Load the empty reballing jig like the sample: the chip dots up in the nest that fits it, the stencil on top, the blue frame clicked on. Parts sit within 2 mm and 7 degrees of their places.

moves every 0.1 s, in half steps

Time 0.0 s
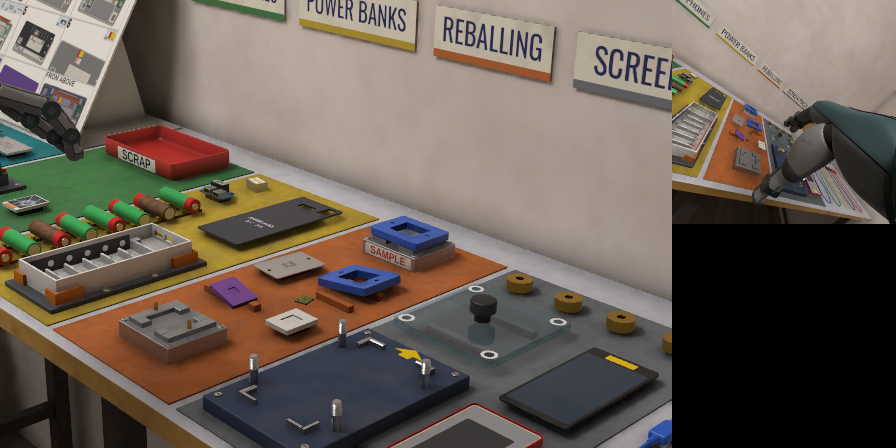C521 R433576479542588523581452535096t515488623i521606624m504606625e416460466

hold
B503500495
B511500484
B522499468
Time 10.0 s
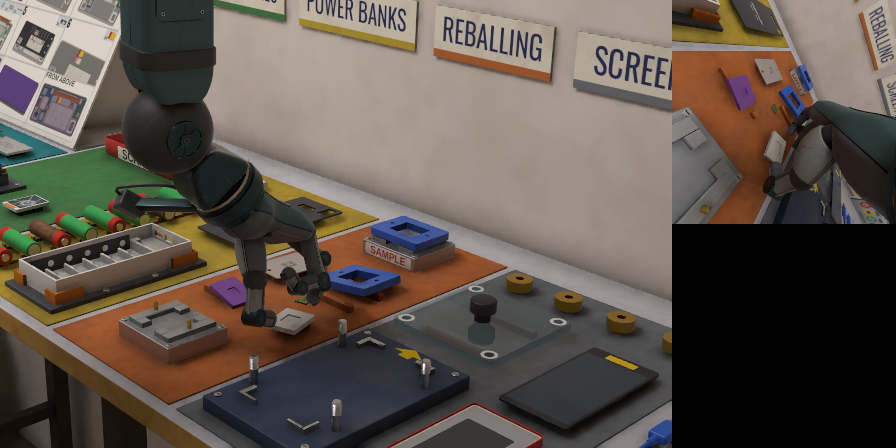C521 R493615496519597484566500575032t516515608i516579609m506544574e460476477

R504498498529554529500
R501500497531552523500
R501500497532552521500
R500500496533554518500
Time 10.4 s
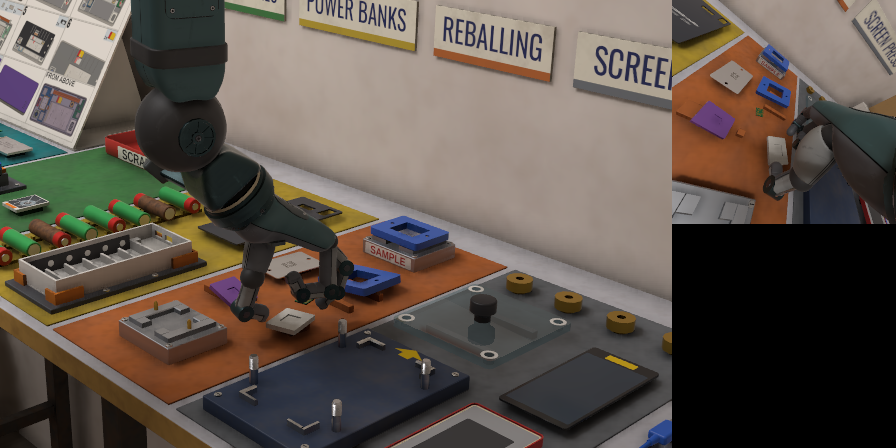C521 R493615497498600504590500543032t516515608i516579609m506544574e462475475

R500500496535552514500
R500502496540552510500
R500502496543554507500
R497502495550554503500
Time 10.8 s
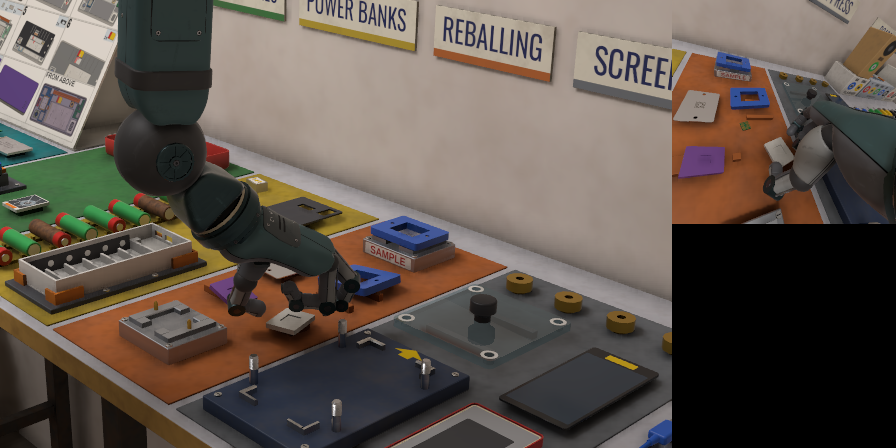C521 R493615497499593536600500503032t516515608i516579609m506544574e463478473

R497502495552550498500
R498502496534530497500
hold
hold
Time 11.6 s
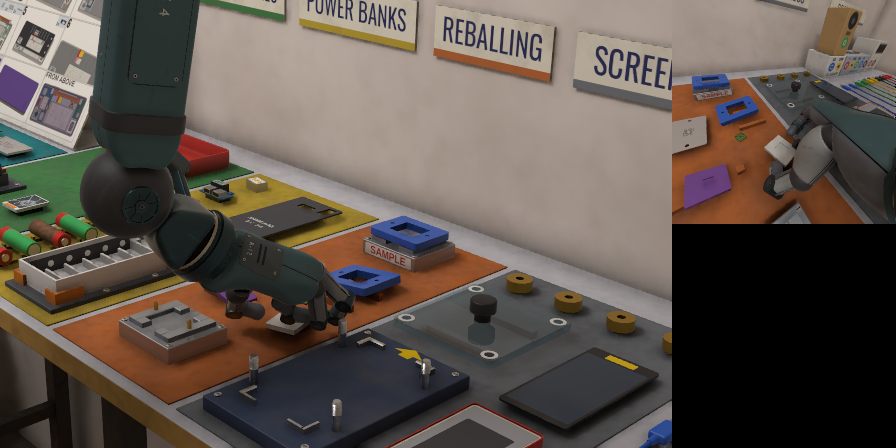C521 R492617497508584554599500485030t516516608i516578609m506544574e465486473

R500512500t500501500m500500499
Rt500502499i500498499m500500497
R500502500t500499500i500500499m500500501
Rt500502499i500498499m500500501
Rt500500499i500501500m500500502
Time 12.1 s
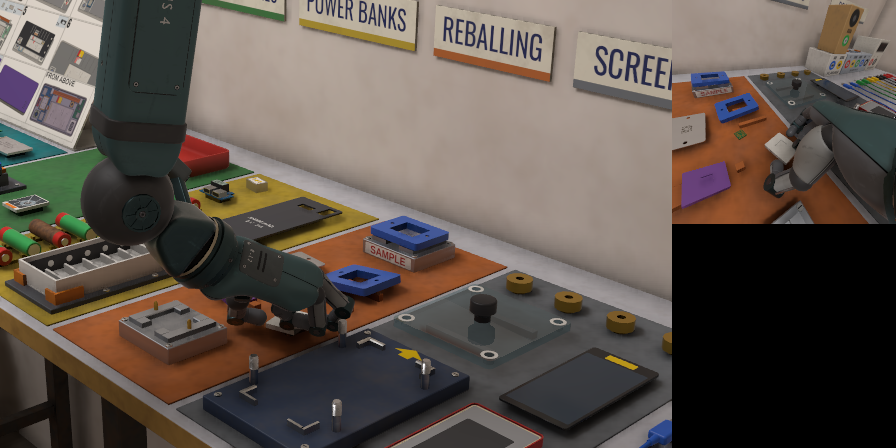C521 R492618497508584554599500485027t516518607i516575607m506543574e465488473

Rt501505499i501495500
hold
hold
Rt500502500i500495500
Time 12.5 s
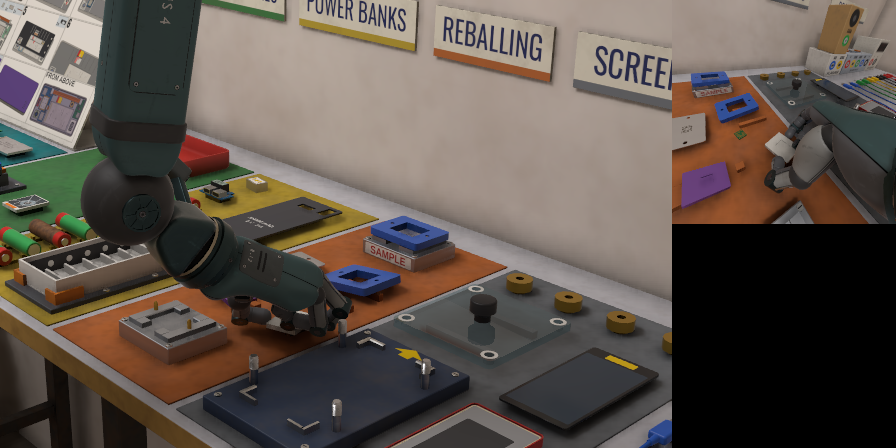C521 R492618497508584554599500485020t517522606i517571607m506543574e465488473

hold
Rt500501500i500495500
Rt500499500i500499500
Rt500500499i500499499m500500497
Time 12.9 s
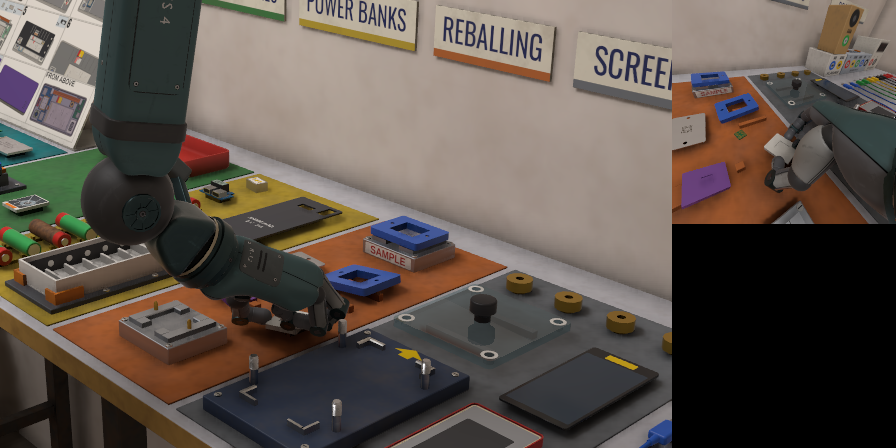C521 R492618497508584554599500485019t517522606i517568608m506543574e465488473

R500500500498498501500
R500500500483486501500t500504499i500496499m500500497
R501498502468472502500m500500497
R502498504463466502500m500500497
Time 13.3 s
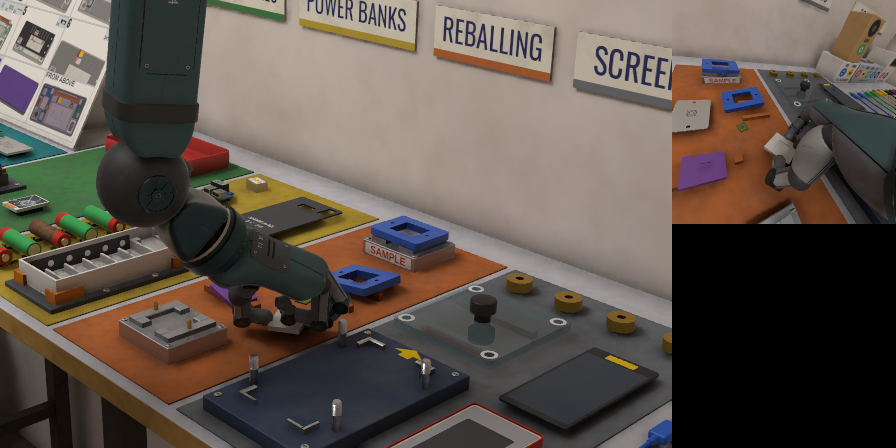C521 R492618497501592540600499499017t517524606i517567608m506544570e464484473

R502498504467466500500m500500497
R501498502470466496500m500500497
R501498502471466496500i501496499m500500497
R499498503473466495500
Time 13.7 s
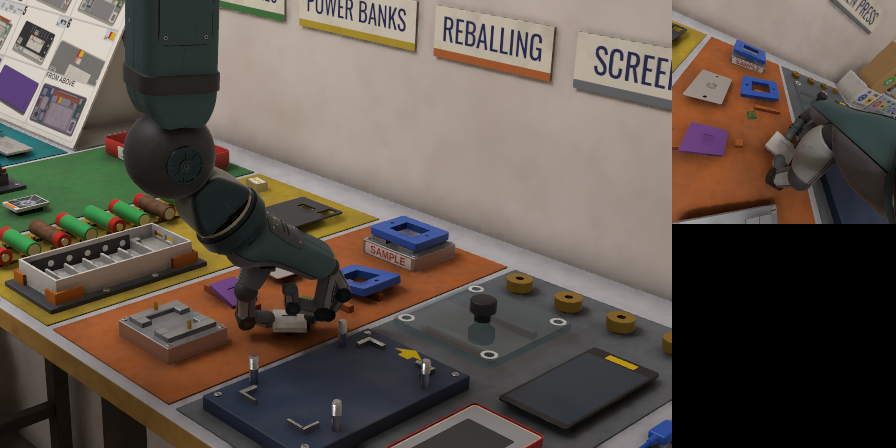C521 R492618497496598518597500526016t517524606i517567608m506544566e463479474

R499500503475466494500m500501498
R501500502476466491500
R502500504478466490500
R499500503479466488500t501500500i500498499m500500501
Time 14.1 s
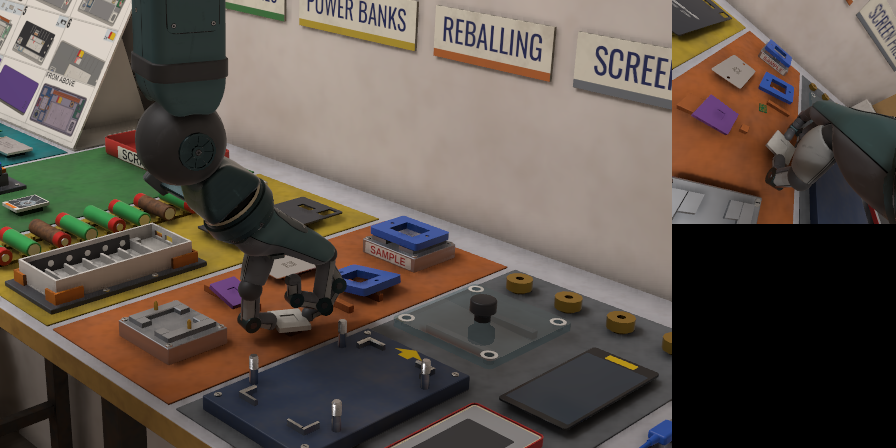C521 R493618496501600499587500550017t517524606i518567607m506545565e462478475

R499500503481466487500m500500502
R497500504480466485500
R499500503482468486500t499501500m500500502
R498496501489480492500
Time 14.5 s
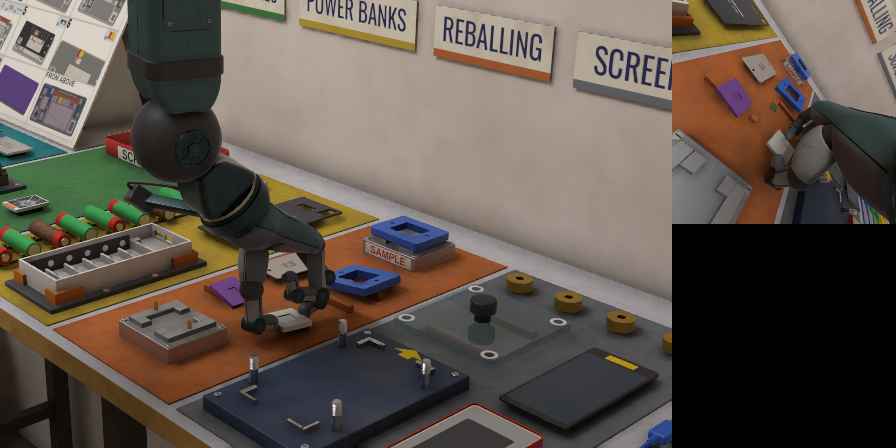C521 R493618496513598487572500569017t517524607i517567607m506544567e461477476

R500488500
R500474500
R499466498500500500500
R499476498
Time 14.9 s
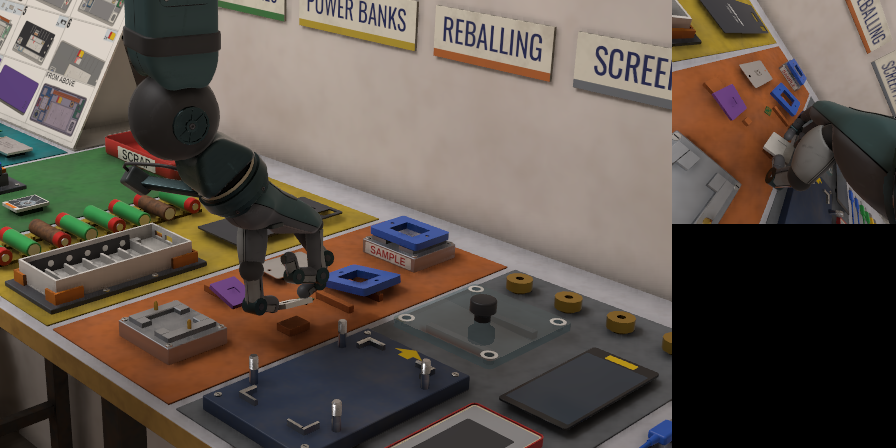C521 R493612496514598486571500570017t517524607i517567607m506544567e460473476

hold
hold
hold
R500500500
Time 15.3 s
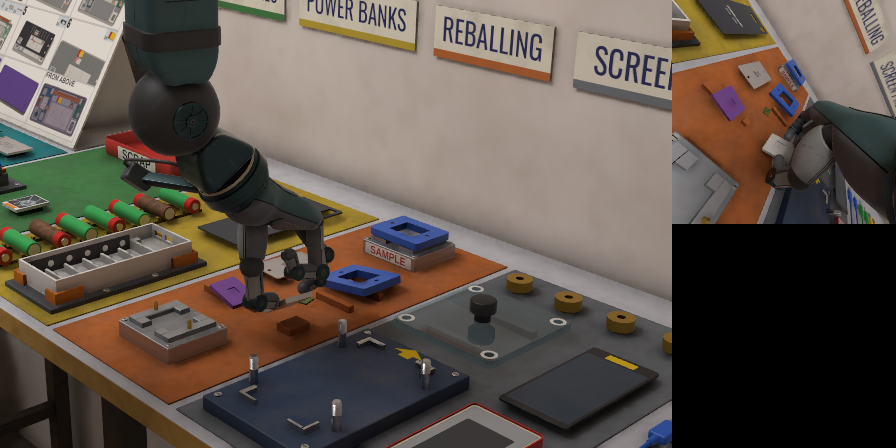C521 R493612496513598486571500570017t517524607i517567607m506544567e460472476

R497500499
R483494497500498500500
R464486493501496497500
R440484486502494495500
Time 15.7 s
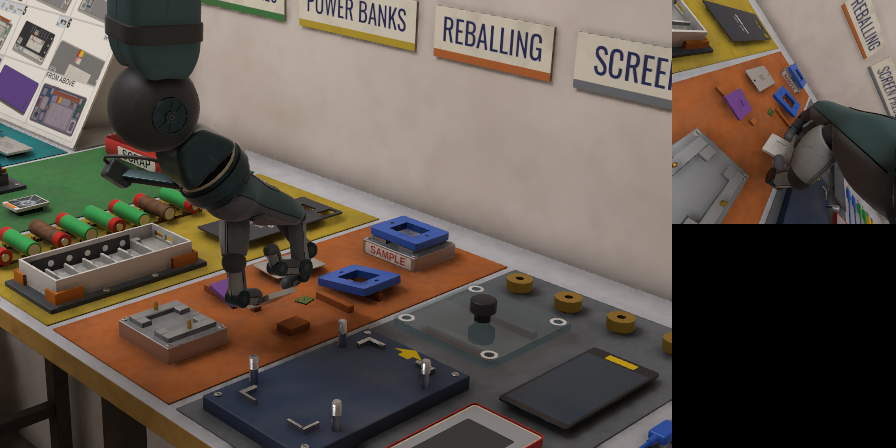C521 R487610495515598487570499572017t517524607i517567607m506544567e459470476

R425488482502492495500
R420494480500492496500
R421498482501492497500t500502499i500497500
R437506488501492497500
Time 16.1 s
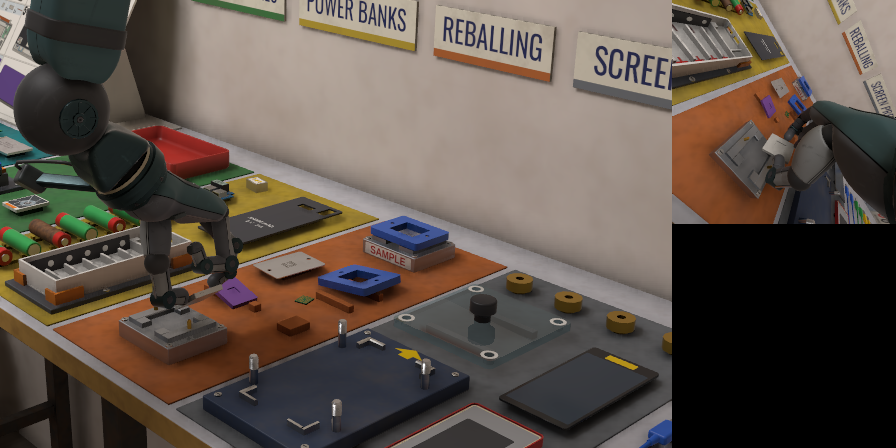C521 R470609491519598489565496576016t517524607i517567608m506544567e457470480

R456514492501494497500
R478512495
hold
hold
hold
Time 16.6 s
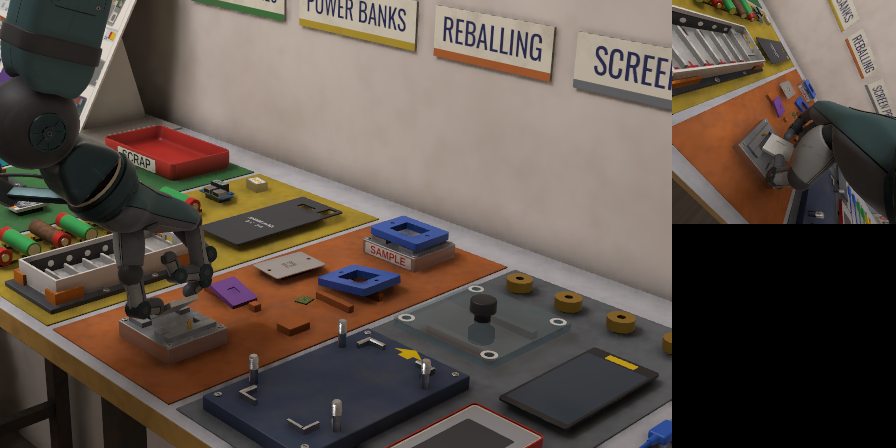C521 R466610490520597490563495577016t517525607i517567608m506544567e457474482

R498502501
R497504499501498497500
R499506498
R500510500
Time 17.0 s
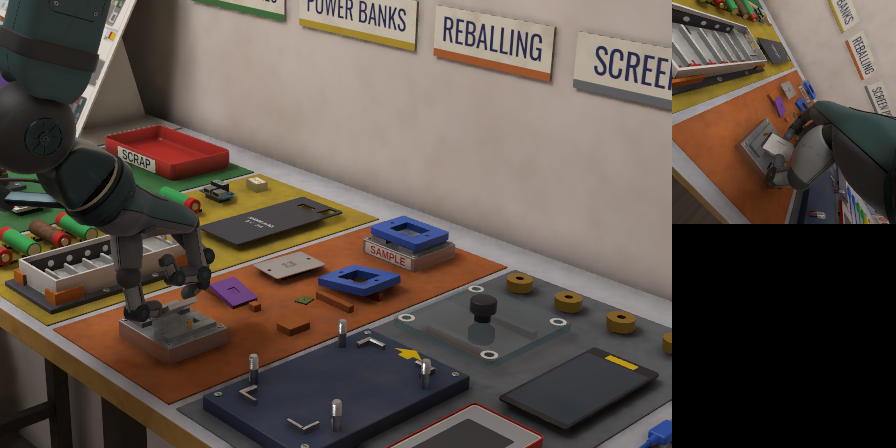C521 R466611490521597490563494578016t517525607i517567608m506544567e457475482

R500514500
R500514500
R500512500
R500510500
